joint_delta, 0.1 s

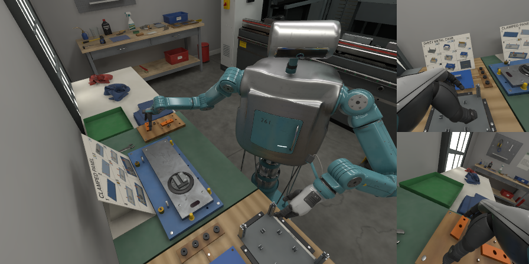R joints -20 36 55 100 7 -87 90, 187 -740 67, 29 -19 -94, -55 -83 0, 68, tips 15 -10 124, 15 103 125, 6 43 74. L joints 37 41 -31 126 53 -75 53, 441 114 173, -10 -49 -87, -98 19 1, 37, tips 15 -11 124, 15 -82 126, 6 -44 74. Torso joints 365. Base. Camera 868 83 828, -64 -42 -65, -50 86 -7

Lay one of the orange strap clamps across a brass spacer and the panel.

R501502509482497506501501t500499500i500501500m500500499 L500500500500500500500501t500500500i501501500m500500500 B500500500
